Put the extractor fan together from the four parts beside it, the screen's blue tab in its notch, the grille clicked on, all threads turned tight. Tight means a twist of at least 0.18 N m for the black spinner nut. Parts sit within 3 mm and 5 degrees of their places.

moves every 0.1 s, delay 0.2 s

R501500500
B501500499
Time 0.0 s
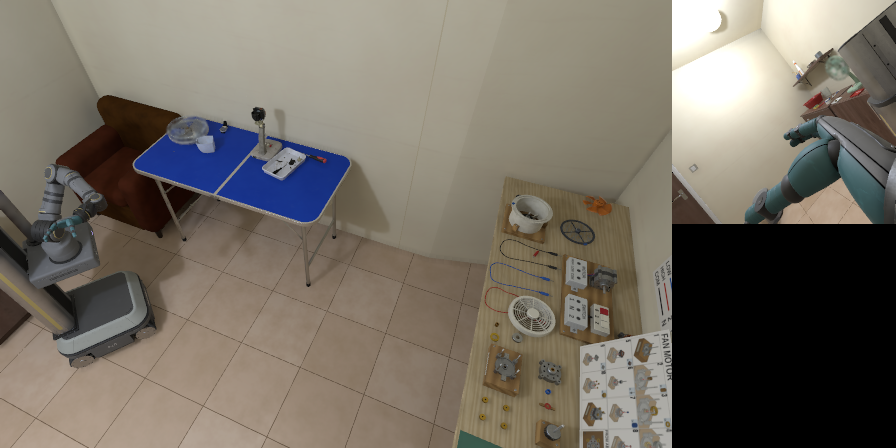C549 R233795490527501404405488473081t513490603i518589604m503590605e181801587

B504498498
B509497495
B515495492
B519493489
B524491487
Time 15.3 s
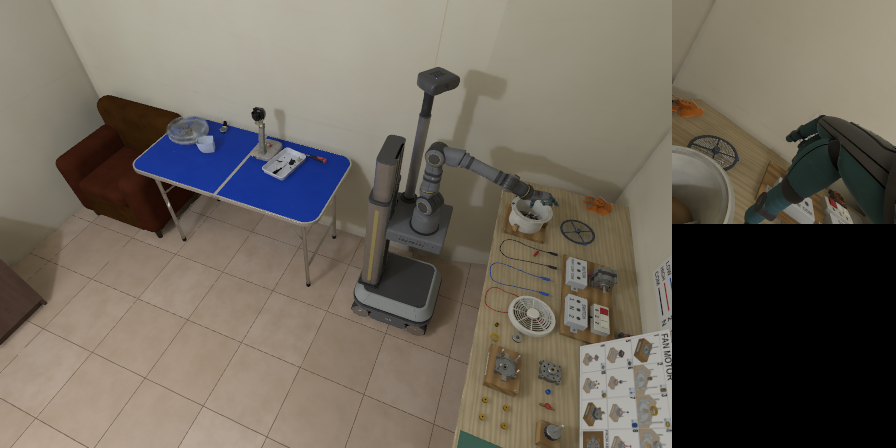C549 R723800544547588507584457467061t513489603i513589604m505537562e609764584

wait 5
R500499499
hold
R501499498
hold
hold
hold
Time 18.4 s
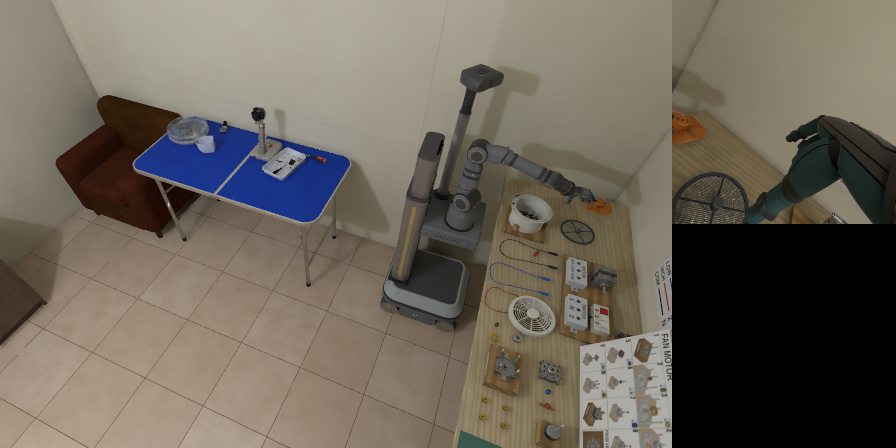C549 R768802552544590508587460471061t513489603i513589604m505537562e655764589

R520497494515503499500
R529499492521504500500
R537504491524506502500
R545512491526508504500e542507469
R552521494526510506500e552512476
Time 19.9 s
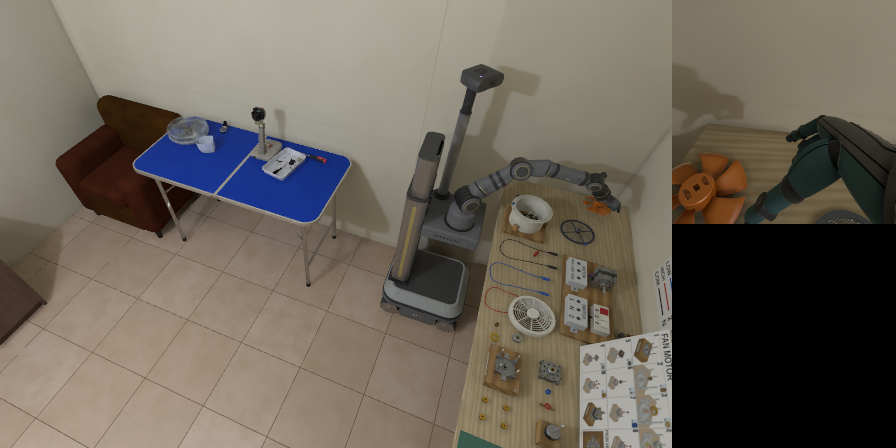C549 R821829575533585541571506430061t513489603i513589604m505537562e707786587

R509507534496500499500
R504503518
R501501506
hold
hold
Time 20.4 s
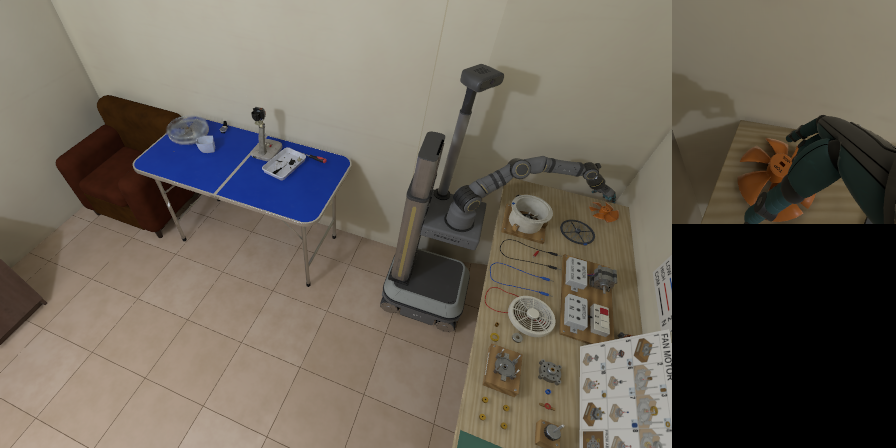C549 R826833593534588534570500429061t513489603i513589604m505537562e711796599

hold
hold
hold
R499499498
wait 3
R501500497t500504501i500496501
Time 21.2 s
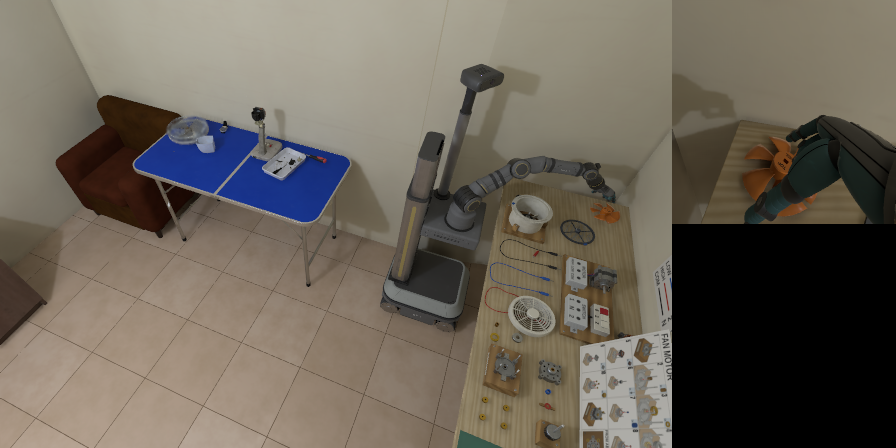C549 R826834592534588534570500429061t513489603i513589604m505537562e711796599

R503500494t500510501i500490501
R506502489t500511501i500489501
R508504485t500508501i500495501
R510508483t500517501i500484501m500500499
R510511482t500502500i500497500m500499500
R509514483t500501499m500500501
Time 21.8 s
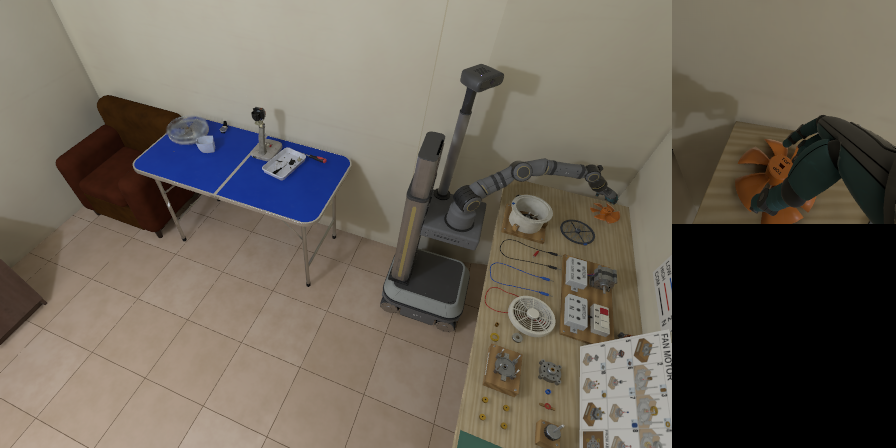C549 R828835589534588534570500429044t513501605i513578606m505537562e713798597

R508516485t500507499i500494499m499500500
R506518490t502534493i503467493m500500498
R504519494t500505500i500494500m500500499
R501516496t500490500i499511500m500500501
R500514497i498521502m500500501
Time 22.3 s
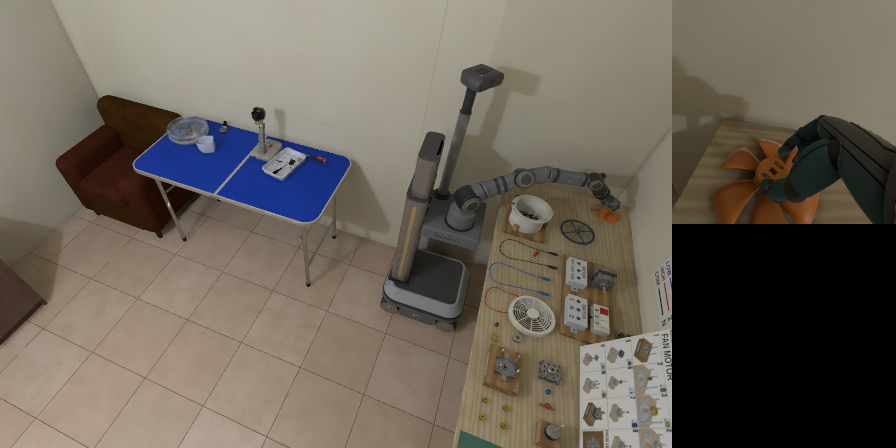C549 R832841583534588534570500429010t513523603i515554604m505536561e717804592

R499511499i499514500
R500512499i499511500
Ri498511500
Rt500499500i497511499
hold
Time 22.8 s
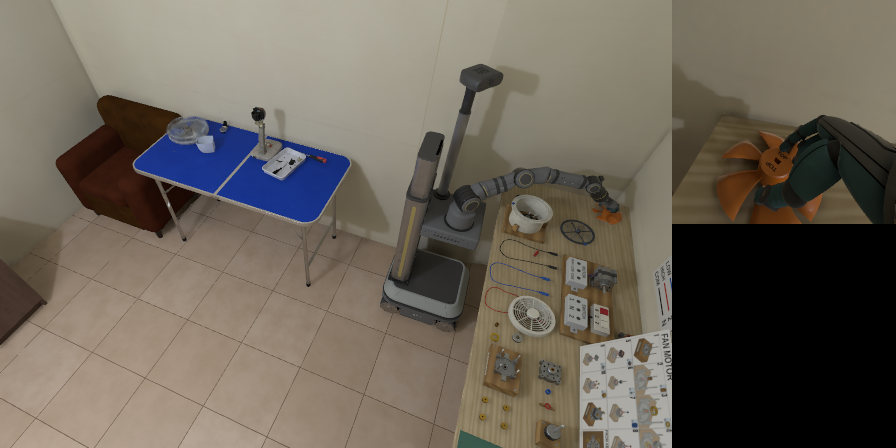C549 R832844583536587533570498429034t513506604i515569605m505536562e717804592

R500511498i496509499
hold
Ri495504500
Ri496500500
R499503498502501502500i496499500
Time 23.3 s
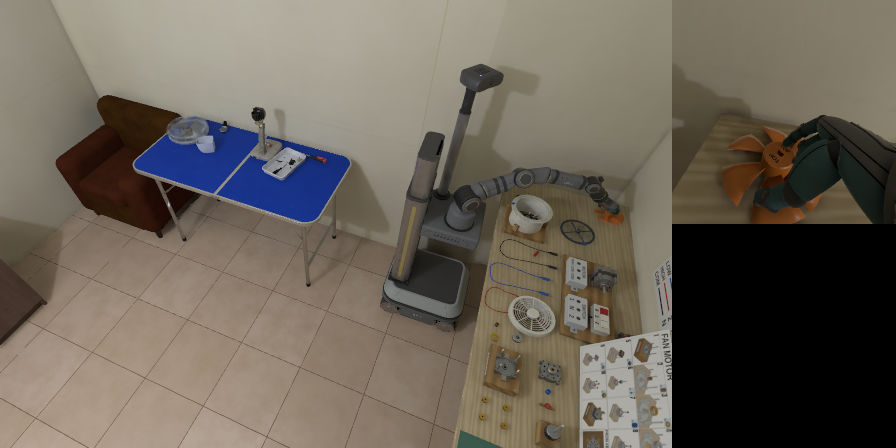C549 R832845583536587533570498429040t513505604i514579605m505536562e717805593

R498497498i497498500
R494492497i497497500
R489489496501502502500
R487489496500503501500i499497500
R487492496500503500500i502498500
R491495497
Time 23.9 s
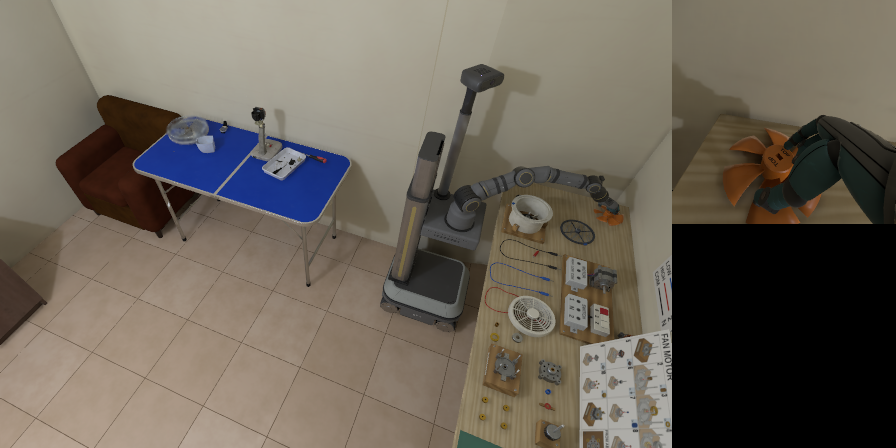C549 R831843582535587534570500428039t513505604i510576605m505536562e716802593

R494497498
hold
R499500499
hold
hold
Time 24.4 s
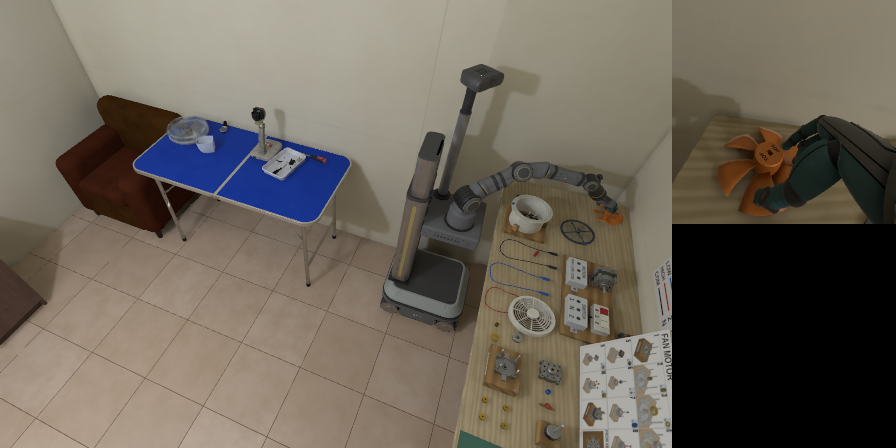C549 R827841581536587533568500426037t513505604i512574605m505536562e713797595

hold
hold
R500500500
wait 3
B501500500
B509502500
B521504500
B527506500
B520504500
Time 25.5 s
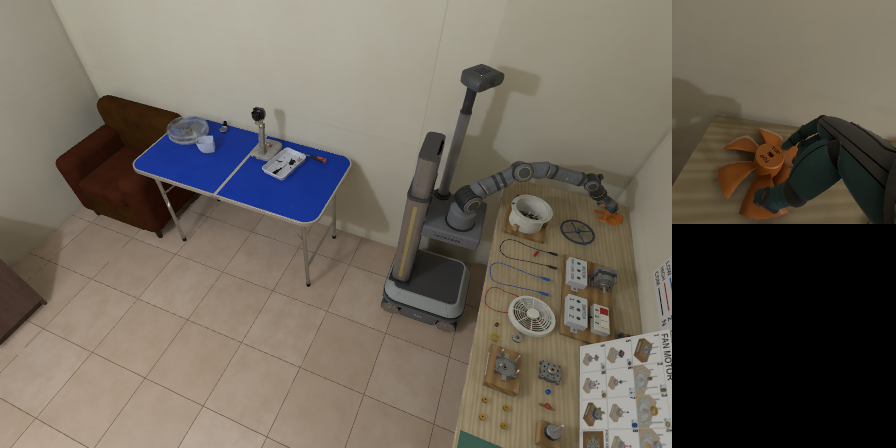C549 R829840581536587533568499426037t513505604i512574605m505536562e714797595

hold
hold
hold
hold
hold
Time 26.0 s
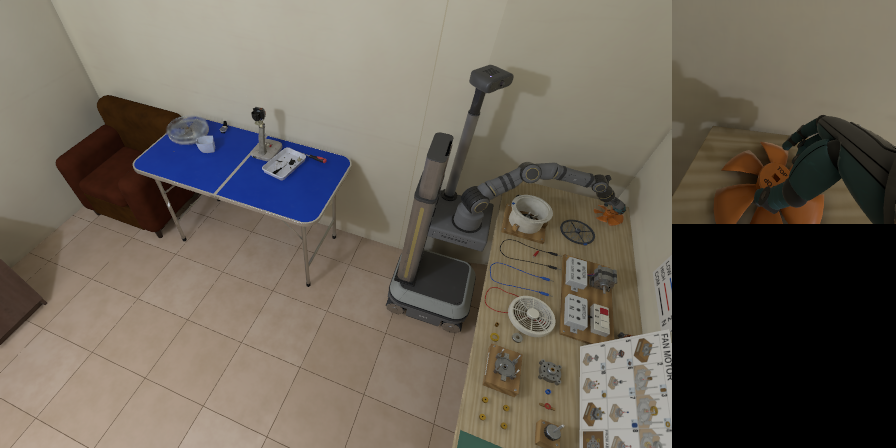C549 R836841579536587533568500426037t513505604i512574605m505536562e722797594

hold
R498501498500502500500
R496502497500503500500
R495505497500504500500
R496507497500504500500
R497511498
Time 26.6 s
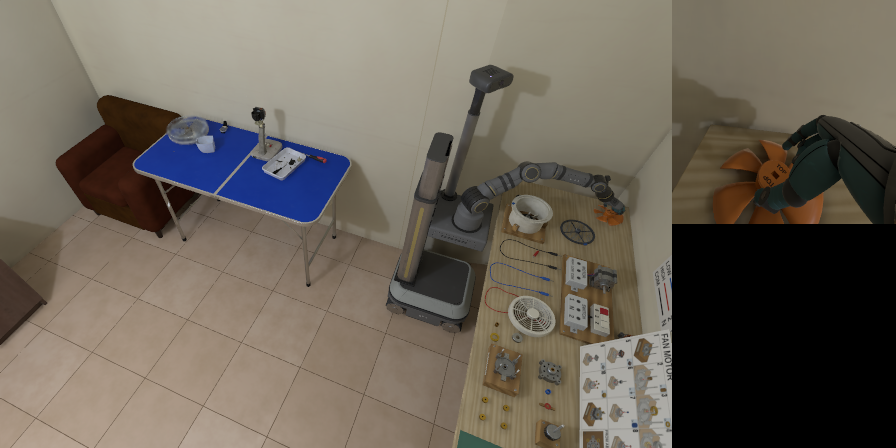C549 R835842579537587532566500425037t513505604i512574605m505536562e722797594

R498512499
R499510499
R500507499
hold
hold
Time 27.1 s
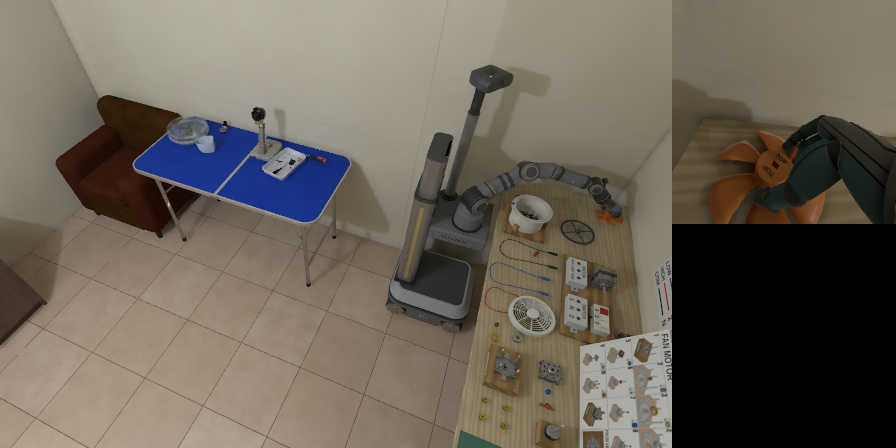C549 R834846579538587531564500423037t513505604i512574605m505536562e721797596

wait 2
Rt500504500i501494500
hold
Rt500504500i500494500
Rt500504500i500495500
Rt500504500i500495500
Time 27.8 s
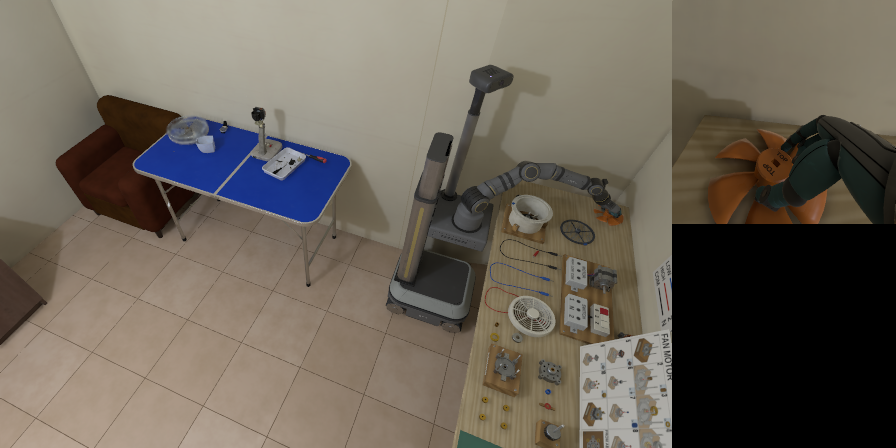C549 R835847579538587531564500423032t513508604i513569605m505536562e722797596

Rt500504500i500495500
Rt500504500i500495500
Rt500499500i500501500
Rt501507499i501494499m500500499
Rt501515498i502486498m500500497
Rt501521496i502480496
Rm500500497
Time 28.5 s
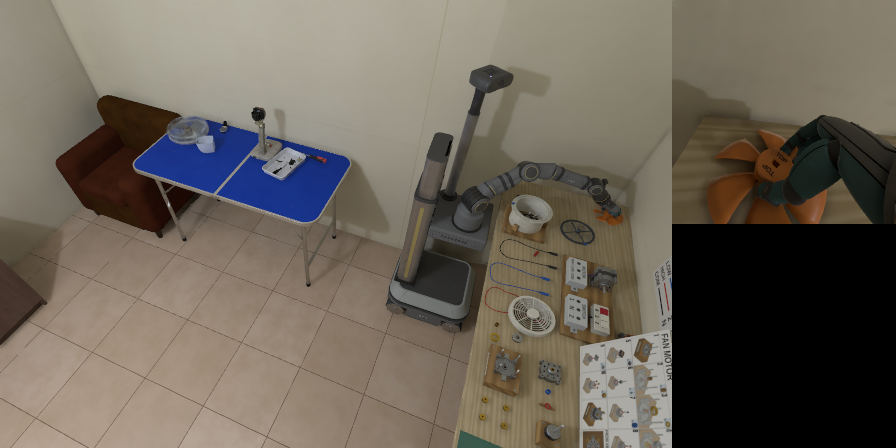C549 R835847579538587531564500423026t513512604i513564605m505536562e722797596

R498497500t502522495i502479494m500500497
R496493500
R490485502500499500500m500500497
R481477504500496500500
R468470507500492500500
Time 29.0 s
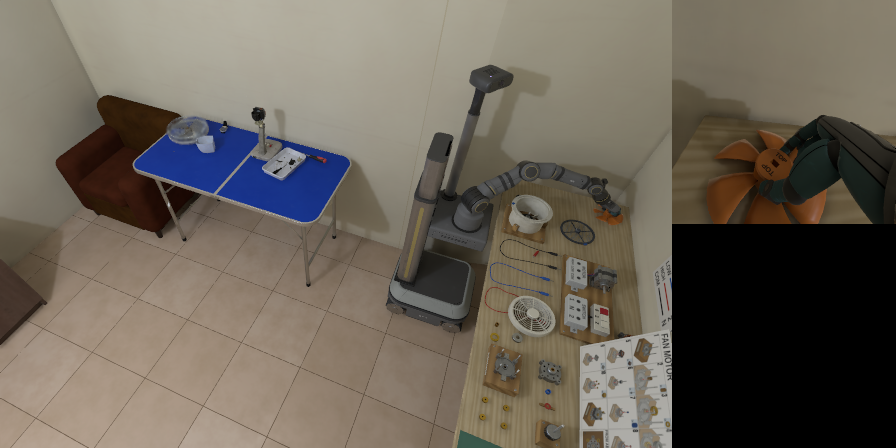C549 R834846579538587531564500423023t513514604i513562605m505537557e721797596

R456467509500488500500m500500498
R448467512500484501500
R444469513500482501500
R442470513500480501500m500501499
R441471513501480501500
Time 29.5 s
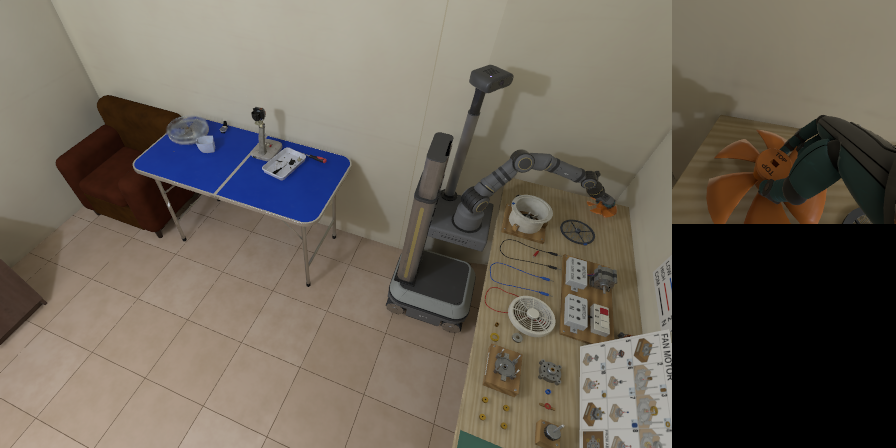C549 R820834582534587535573499432023t513514604i513562605m505537554e707780595

R441472513500479501500
R440473514500480501500
R440474514500479501500
R440475514500480501500
R442477513501479501500
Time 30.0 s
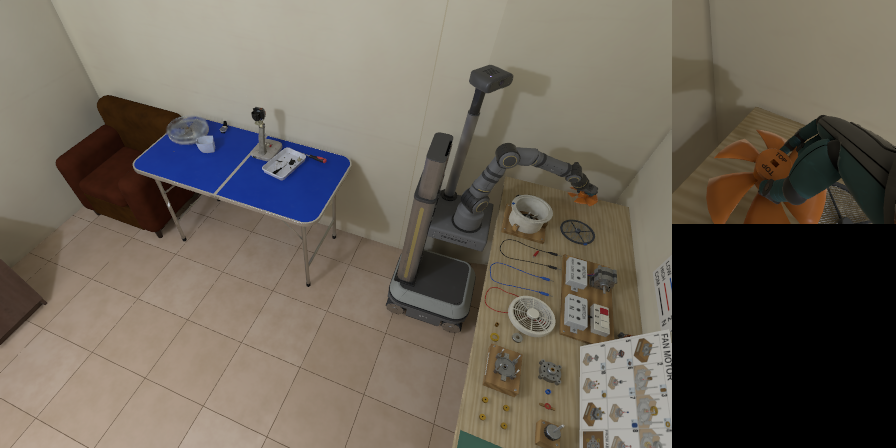C549 R794822588522588543590500456023t513514604i513562605m505537553e683766584

R444478513501480501500
R450481512501480501500
R458485510500482500500e469505480
R469490507500485500500
R479494504500490501500
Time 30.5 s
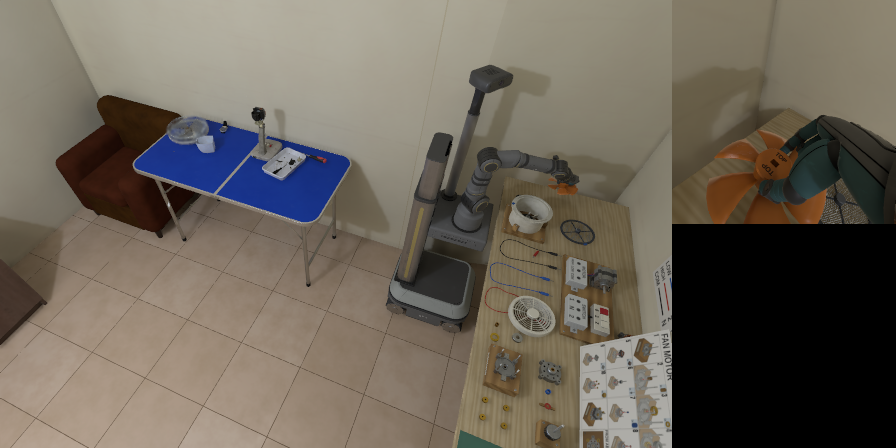C549 R768812595508587548599500485023t513514604i513562605m505537553e661764574

R488497501500494501500
hold
R499499500
hold
hold
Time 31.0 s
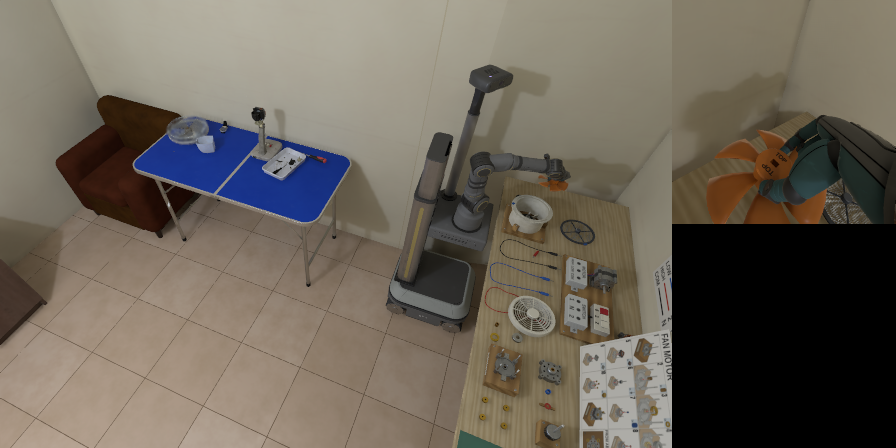C549 R758810597500587548600500500023t513514604i513562605m505537553e654766569

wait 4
R501500499
hold
hold
B499497500
B495487500
B489473500
B483459500
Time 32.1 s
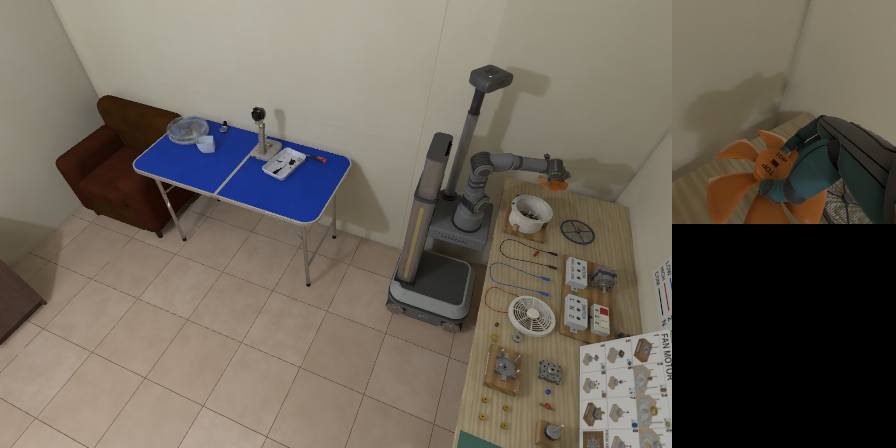C549 R759810597500588548600500500023t513514604i513562605m505537553e654766569

B480450500
B478445501
B478445501
Rt501521495m500500499 B479448500
B482456500
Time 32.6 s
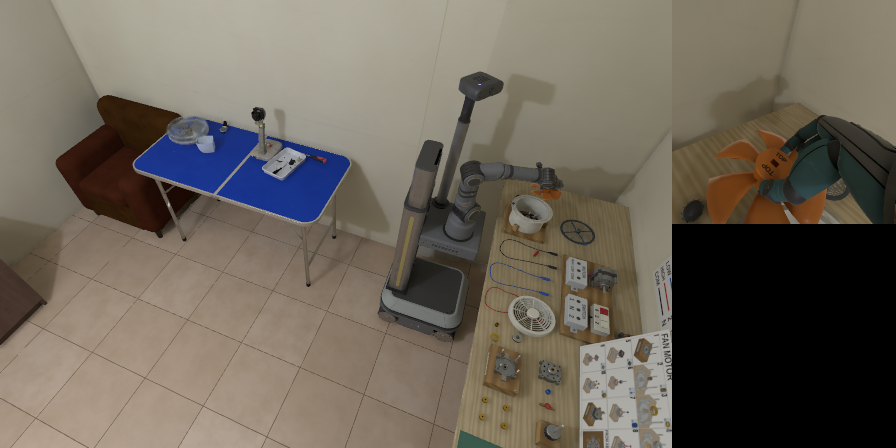C549 R743810580500587549600500500023t513514604i513562605m505537553e639766552

B486467500
B492481500
hold
hold
hold
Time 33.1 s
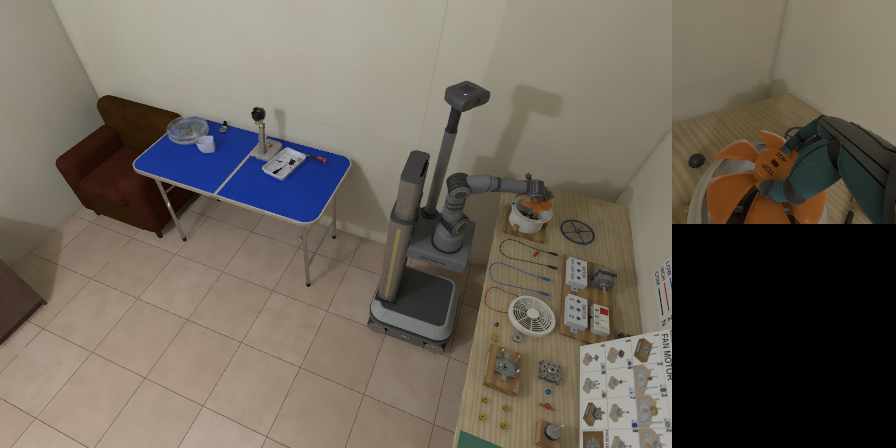C549 R727809563500587549600500500023t513514604i513562605m505537552e623766536

R500499499
hold
hold
hold
R500506499
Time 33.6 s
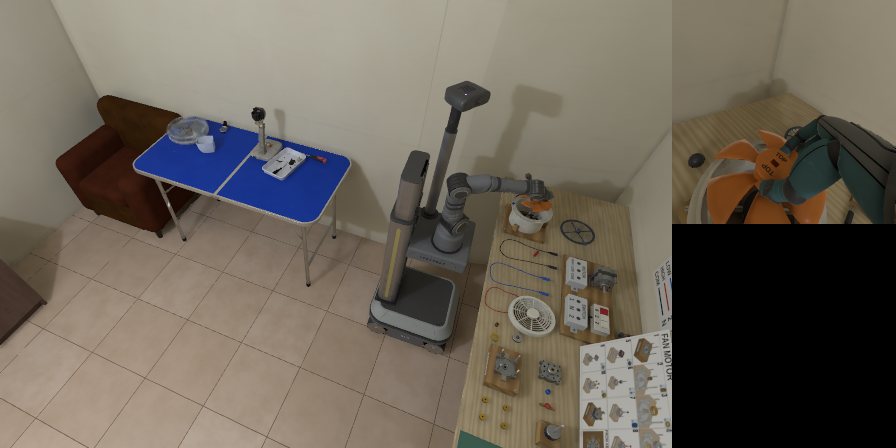C549 R728810564500587548600500500023t513514604i513562605m505537552e623766536

R499512499
R498516499
R498514499
R499509499
hold
hold
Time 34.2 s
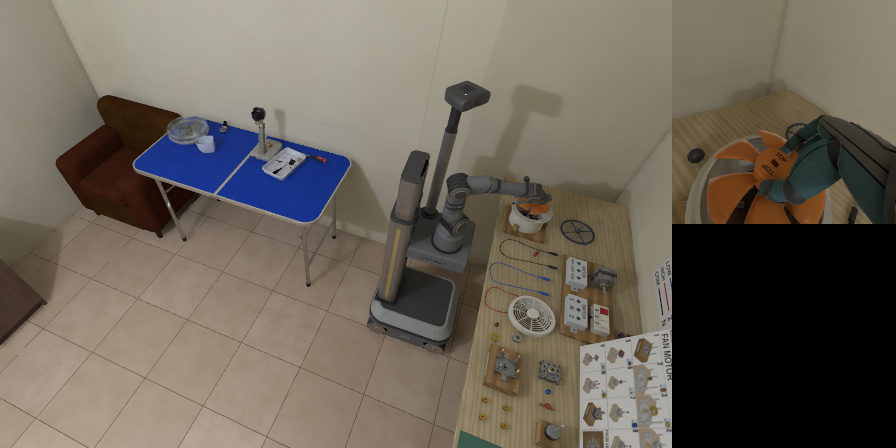C549 R727814564500587549600500500023t513514604i513562605m505537552e623766536

hold
R501500499
R502501499
R503501499
R503502499
hold
R501503499
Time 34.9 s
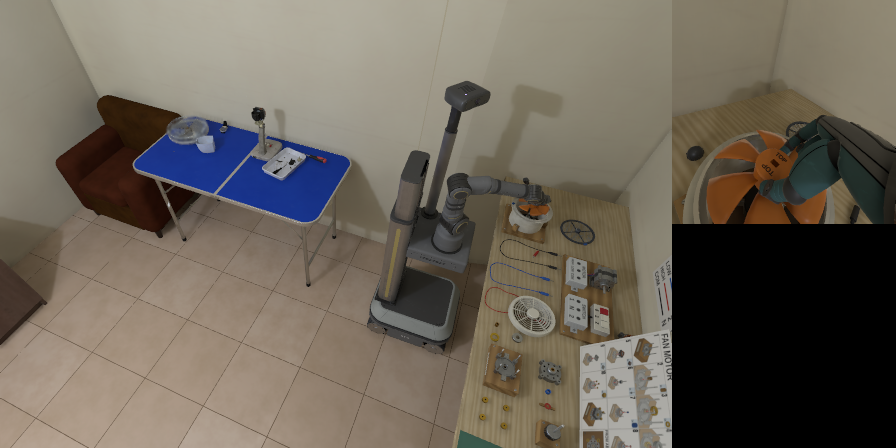C549 R727816563500587548600500500023t513514604i513562605m505537552e624766536

R501504499
R501506499
R500506499
R500507500
R500507500
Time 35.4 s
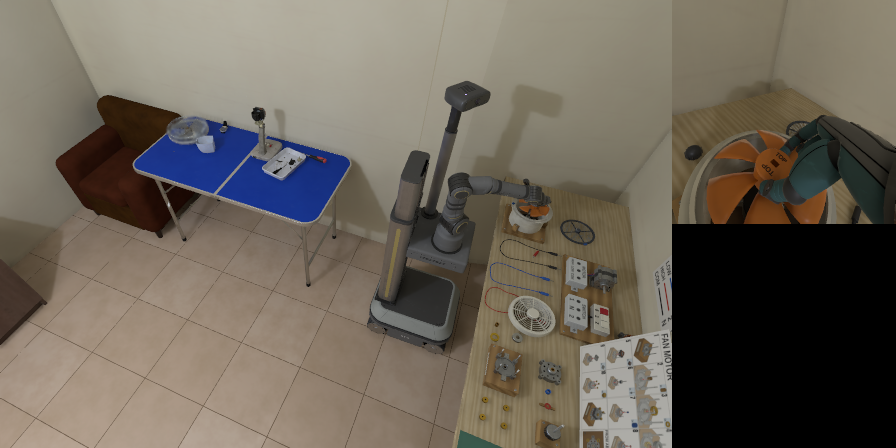C549 R728817563500587549600500500023t513514604i513562605m505537552e625765536

R501507500
R500506499
R500506499
R500506499
R501506499
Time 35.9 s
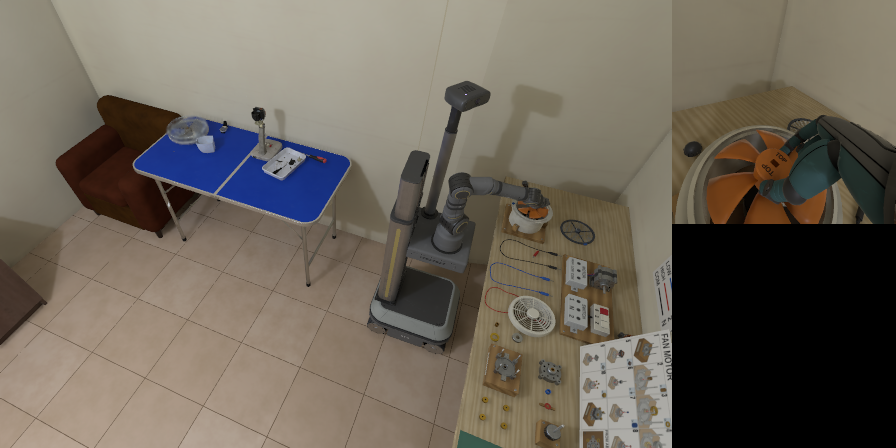C549 R728820564500587549600500500023t513514604i513562605m505537552e625765536

R501506499
R500506499
R500507499
R500507499
R500507500
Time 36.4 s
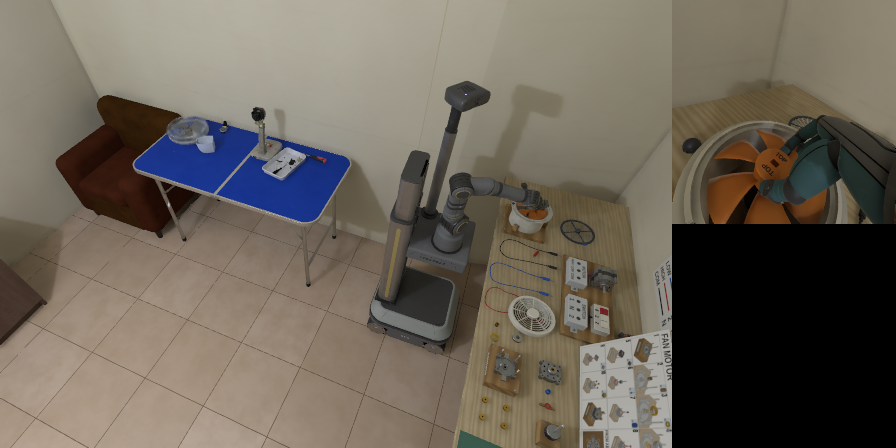C549 R728823563500587548600500500023t513514604i513562605m505537552e626765536

R500506500
R500506499
R501506499
R501506499
R501506499
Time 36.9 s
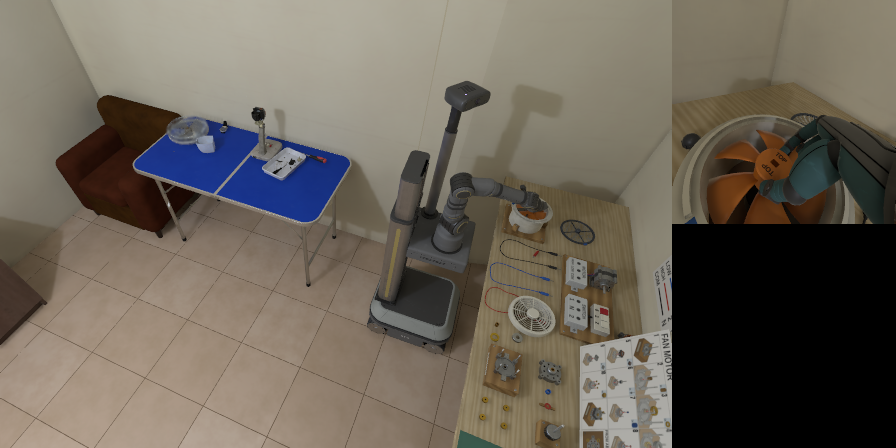C549 R728826564500587548600500500023t513514604i513562605m505537552e627765536

R500506499
R500506499
R500507500
R500507500
R500507499
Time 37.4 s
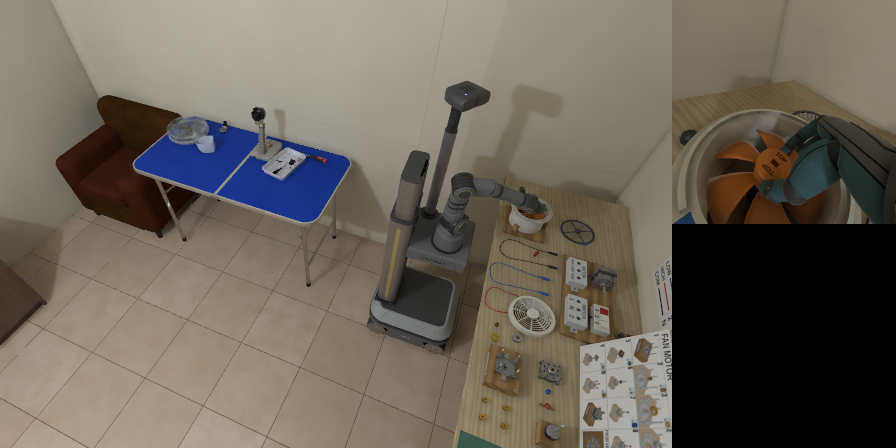C549 R728829563500587549600500500023t513514604i513562605m505537552e628765536

R500506499
R501506499
R501506500
R501506500
R500504499
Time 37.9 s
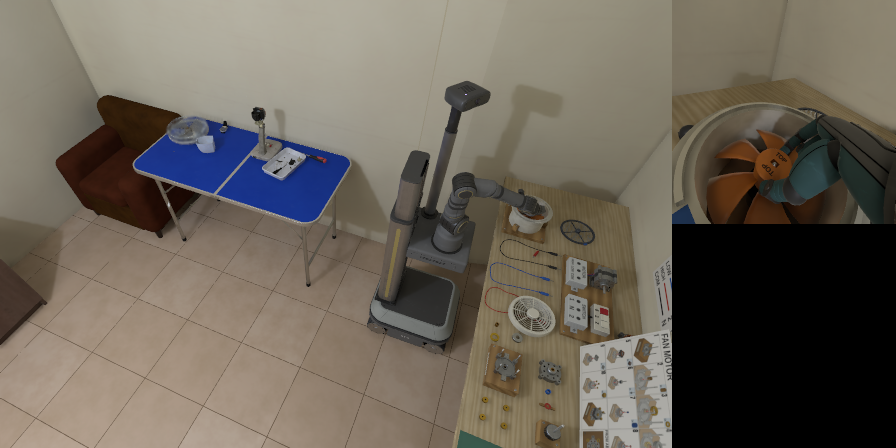C549 R728832563500587549600500500023t513514604i513562605m505537552e629765536

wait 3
Rt500511498i501489498
R500500499t499500500i500499500
Rt500499500i500501500
Rt500499500i500502500
Rt500498500i500502500
R501498500t500498500i500502500
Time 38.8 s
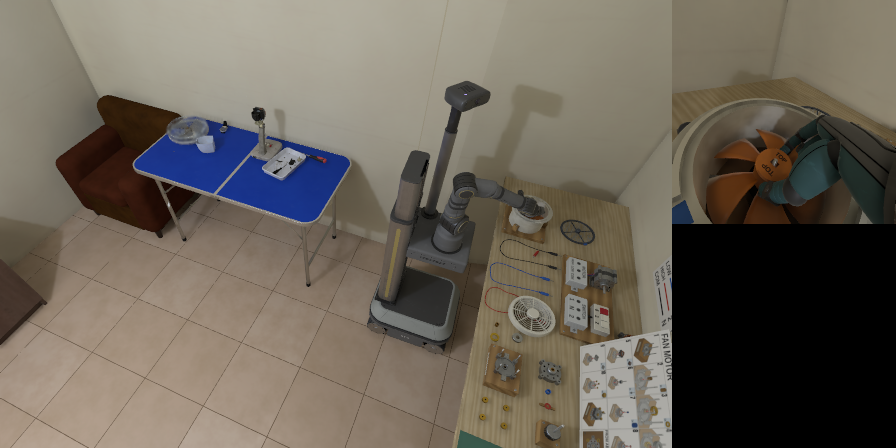C549 R728834563500587548600500500027t513512604i513564605m505537552e629765536

R501493501t500492500i500508500m500499504
R501486502t500494500i500508500m500500505
R501475509499501500500i500507500m500500505
R502465519499502500500m500500505
R504461533498505501500m500500505
R506463544496508501500
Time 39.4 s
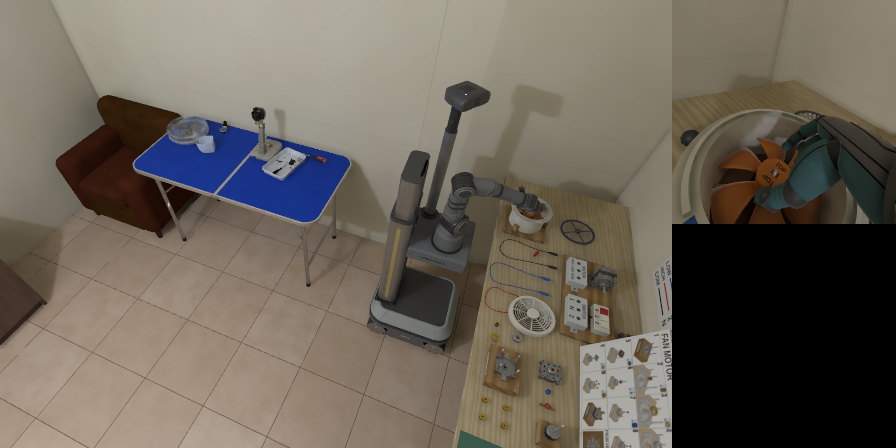C549 R728828565500588548600500500037t512505604i513573605m505537557e628765536

R506474552495510502500
R506487553495512502500m500500501
R505503549496512501500
R504516543496513501500
R503532536496512500500
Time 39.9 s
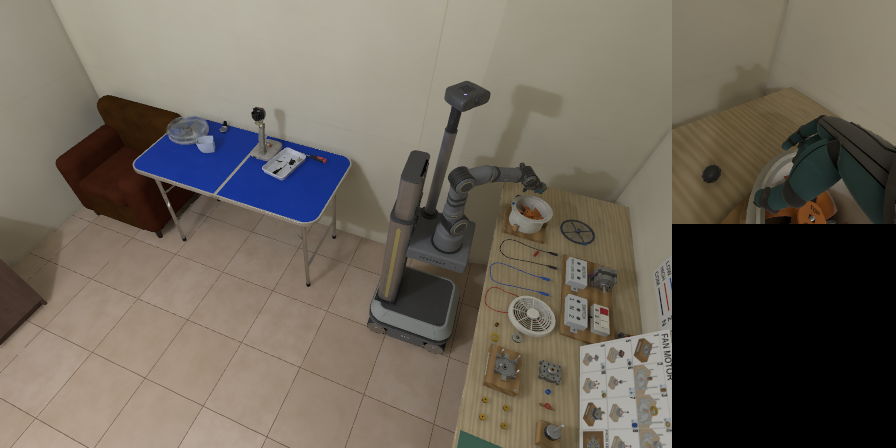C549 R730816585504591541599502486038t512505604i513573605m505537562e627764543

R503542529496513500500
R503545523496512500500
R503539518497512500500
R502528513497509500500
R502518508498507500500
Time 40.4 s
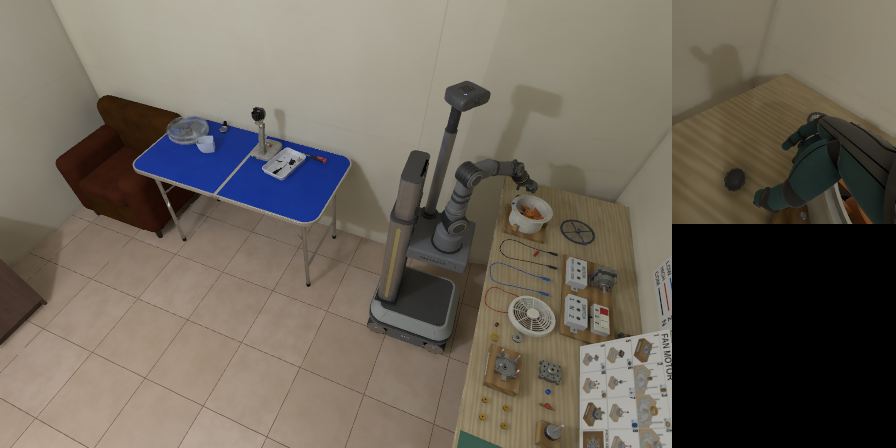C549 R732831599510594533595501468038t513505604i513573605m505537562e636763551

R501508504
R501503501
hold
hold
R501505501t500503500i500497500
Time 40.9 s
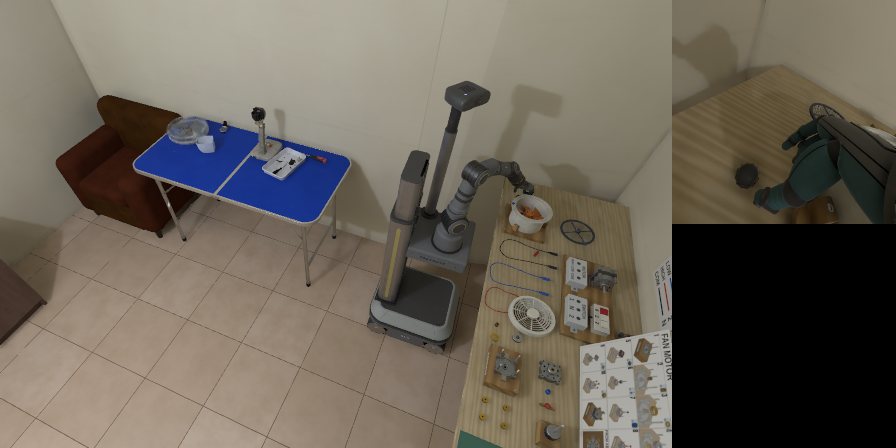C549 R732838602513594530592500461038t513505604i513573605m505537562e643764553

R502511504t500505500i500495500
R503518508t500505500i500495500
R504522511t500504500i500495500
R504523511t500501500i500498500
R504522510t501508499i501492499m500500499
R502517506t500501500i500498500m500500501
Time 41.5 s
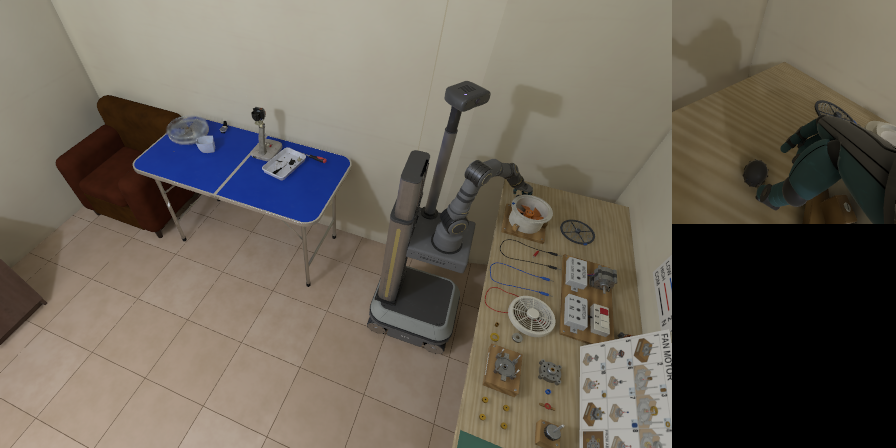C549 R733843605513595530592500461031t513509604i513568605m505537562e647765554

R501512503t501509499i501491499m500500499
Rt500499500i500503500m500500501
hold
hold
hold
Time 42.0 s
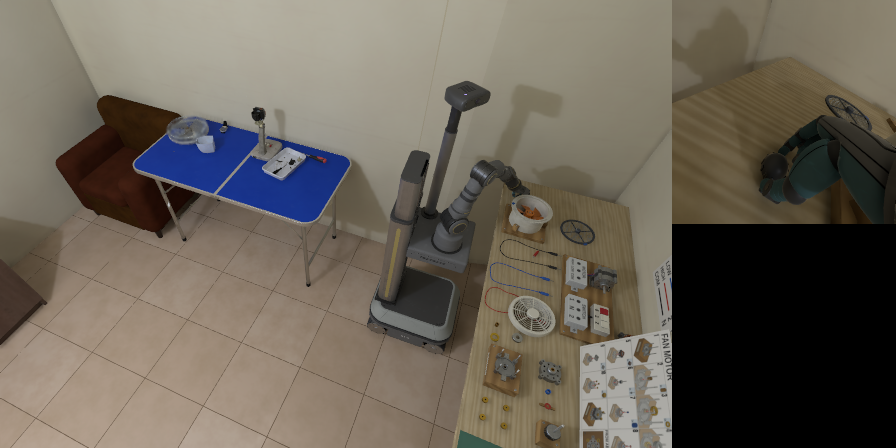C549 R734850608513594530592500461021t513516604i513561605m505537562e653766557

Rt500502500i500497500
Rt500505500i500496500
Ri500496500
Rt500504500i500496500
Rt500504500i500496500
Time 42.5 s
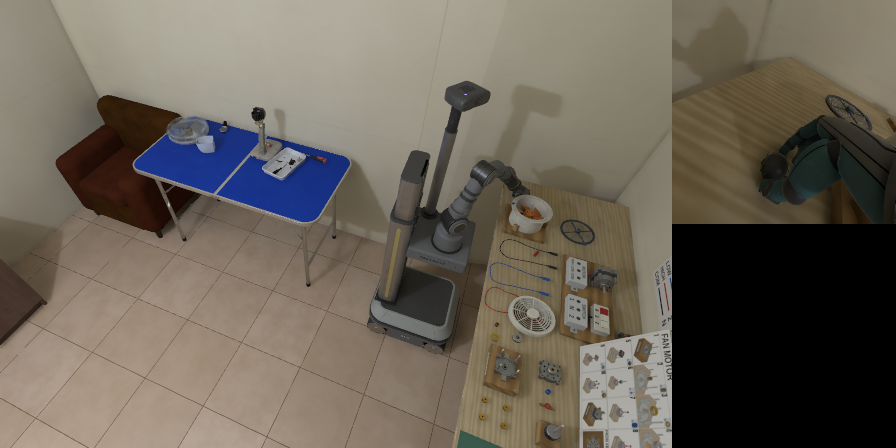C549 R734850608513594530592500461022t513516604i513563605m505537563e653766557

hold
Rt500503500i500497500
Rm500500499
Rt500508499i500492499m500500497
Rt500512497i501488497
Rt501512497m500500497
R500495499t501514497i502486497m500500497
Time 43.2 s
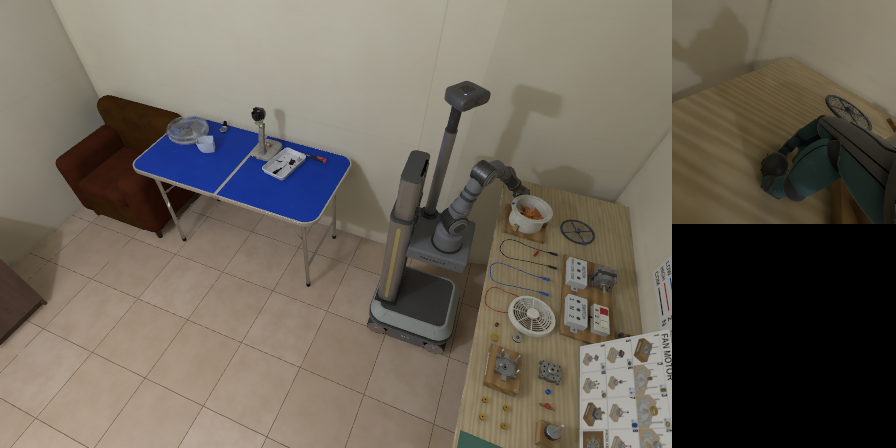C549 R734850608513594530592500461016t513519604i513560605m505537562e653766557

R500488499
R500476498500502500500t501513497m500500497
R500465496500504500500
R499452491500507500500
R497445485500510500500m500500498
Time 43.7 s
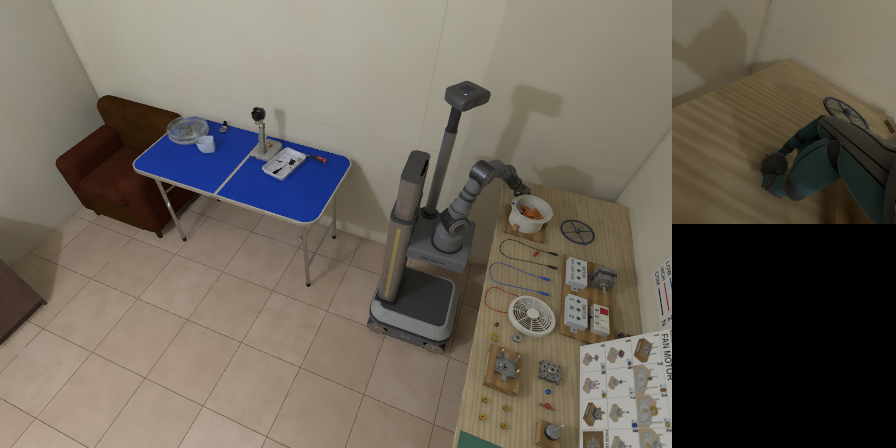C549 R734847608513594530592500460015t513520604i513559605m505537557e651766556

R495444475500512500500
R494448467500512500500
R493457457500513500500m500501498
R491466449500513500500
R490478442500514500500
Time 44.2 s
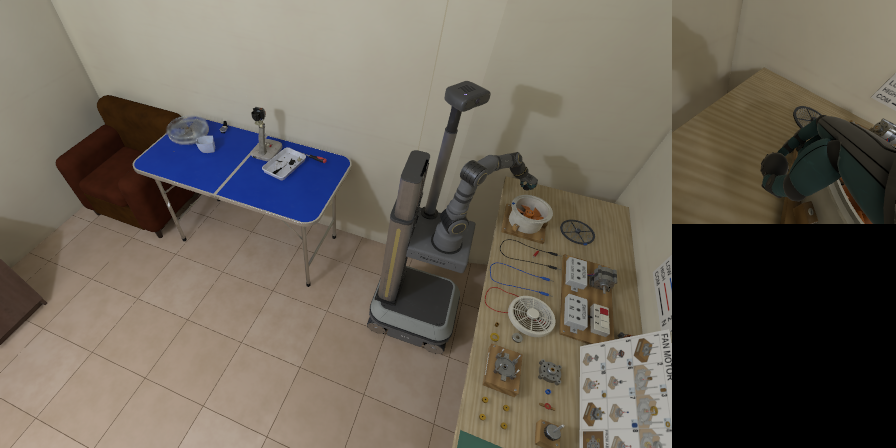C549 R733825600518594528585500447015t513520604i513559605m505537554e640764552

R489489439500513500500
R490501441500513501500e476502492
R491511447500513501500e483502494
R494519460500513501500
R496522472499512500500
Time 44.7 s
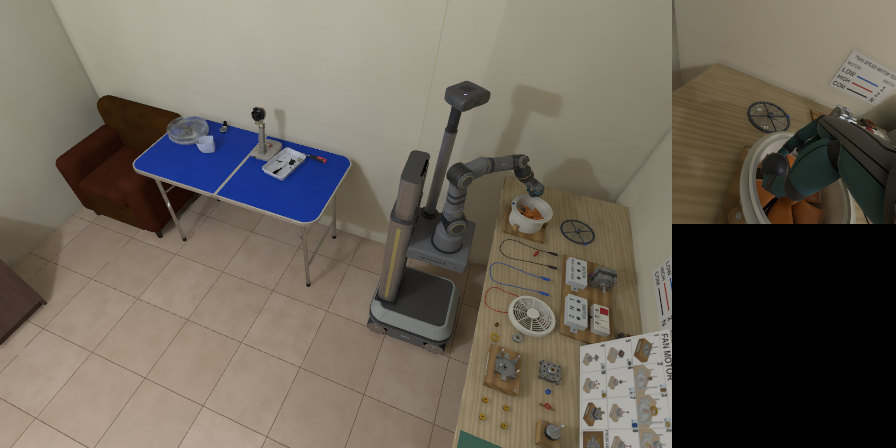C549 R729816576523594524573500432016t513520604i513559605m505538553e626764549

R498520484499509500500
R499515493499506500500
R500508497500503500500
hold
hold
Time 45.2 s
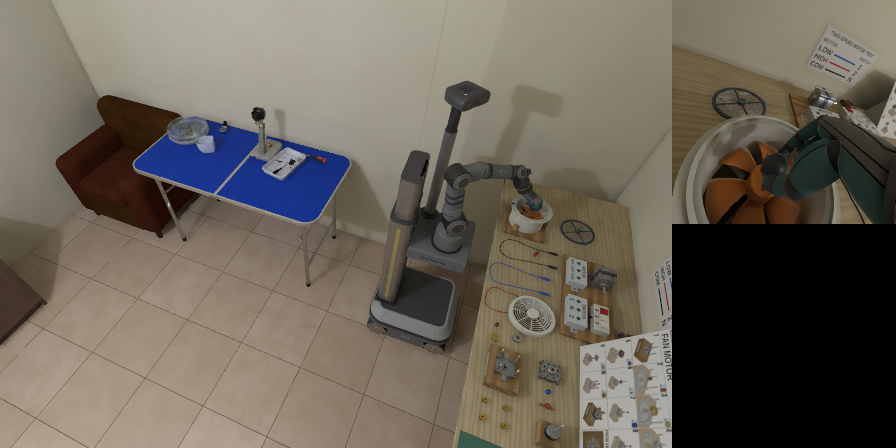C549 R727824564526594520561500421016t513520604i513559605m505538553e624764549

hold
R500501500
R500502500
R500504500
R501504499
R501505499
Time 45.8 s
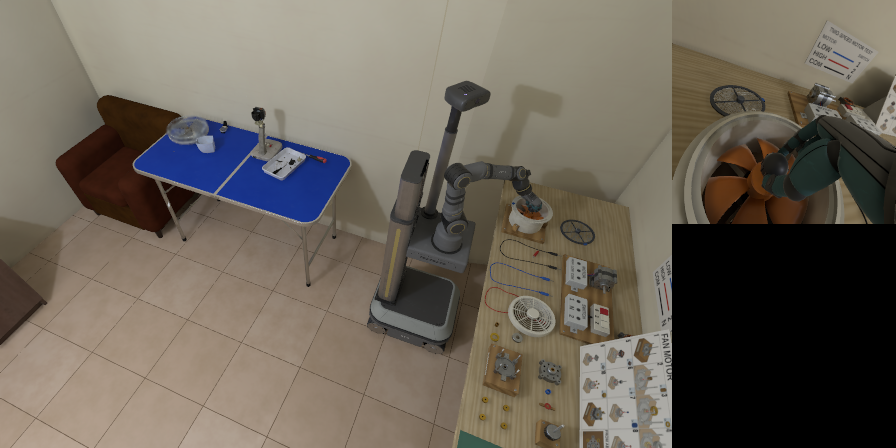C549 R727825564526594520560500420016t513520604i513559605m505538553e625764549

R501505499
R500505499
R500505499
R500506499
R500506500
